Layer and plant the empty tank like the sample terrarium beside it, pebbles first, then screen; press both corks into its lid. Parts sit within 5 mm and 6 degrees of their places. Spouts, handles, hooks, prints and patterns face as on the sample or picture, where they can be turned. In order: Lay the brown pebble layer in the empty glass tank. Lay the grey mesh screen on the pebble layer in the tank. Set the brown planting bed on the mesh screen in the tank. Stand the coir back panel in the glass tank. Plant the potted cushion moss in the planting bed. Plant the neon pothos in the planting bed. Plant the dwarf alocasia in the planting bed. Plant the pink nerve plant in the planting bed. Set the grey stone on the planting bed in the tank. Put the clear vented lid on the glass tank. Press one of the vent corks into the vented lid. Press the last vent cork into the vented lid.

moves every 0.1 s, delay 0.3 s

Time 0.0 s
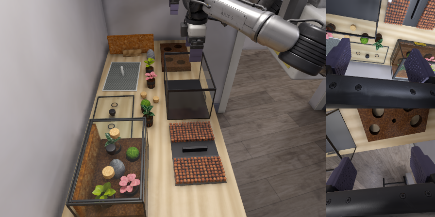C544 R514603542500600500496500600094e578570591 L527597422500600500503500400094e587563369

hold
B501500504
B503500515
B506500529
B510500543
B512499554
B514499563
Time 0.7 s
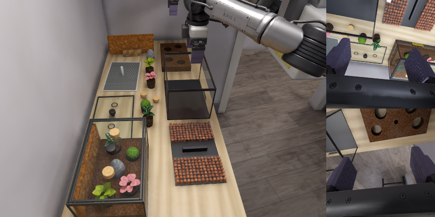C544 R511603537500600500493500600094e575570589 L528597418500600500506500400094e589563367

B515499569
B515497572
B514496571
B513496567
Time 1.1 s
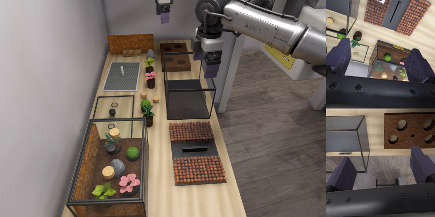C544 R498603510500600500476500597094e554570574 L535597396500600500524500403094e603563357

B511496561
B509497552
B507497540
B505497526
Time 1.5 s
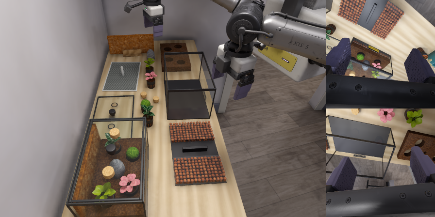C544 R489603476500600500456500590094e530570550 L549597372500600500544500410094e624563349

B502499512
hold
hold
hold
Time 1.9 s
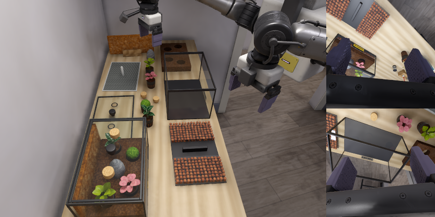C544 R488603459500600500447500585094e518570534 L559596362500600500553500415094e638563346

hold
hold
hold
R498502506500496500460 L496510502500503500460
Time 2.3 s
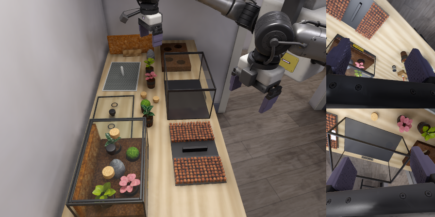C544 R488603459500600500447500585094e518570534 L559597362500600500553500415094e638563346

R495504513500492500460 L490522505500507500460
R491508524500488500460 L484535508500509500460
R488510534500485500500 L480544510500509500500
R486513541500484500460 L479549511500509500460e478519502
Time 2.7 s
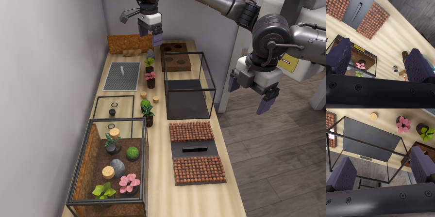C544 R487604461500600500443500582094e518571534 L558600362500600500550500414094e637564346

R485515544500484500460 L479549512500508500460e478518504
R485517545500484500462 L478548511500508500460e477521505
R484516546500485500500 L478548510500508501468e476524505
R484516546500486500500 L478548511500507501500e476524507
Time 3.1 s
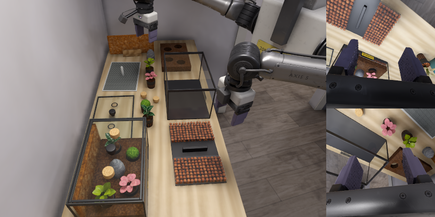C544 R482609476500600500426500568066e518576546 L549619367500600500538500408067e629572346

R484517544500485500500 L479548511500507500500e475525509
R485519542501484500500 L479549511500507500500e475526511
R487518537501484500500 L478549510500508501500
R491516528500487500500 L478548510500509501500
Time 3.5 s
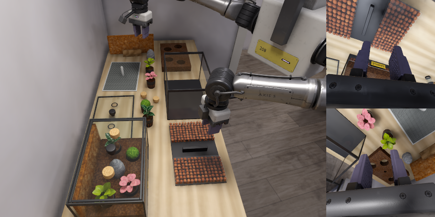C544 R475616496500600499413500549032e521582560 L539640372500600500527500404031e619582349

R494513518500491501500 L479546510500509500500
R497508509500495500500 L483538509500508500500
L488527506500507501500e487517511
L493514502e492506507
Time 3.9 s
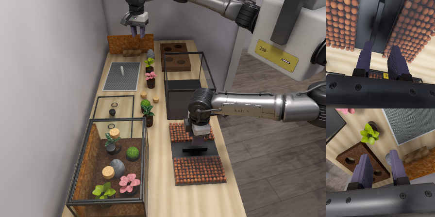C544 R469624511500600500404500528032e525589570 L529665377500600500513500401030e605598356

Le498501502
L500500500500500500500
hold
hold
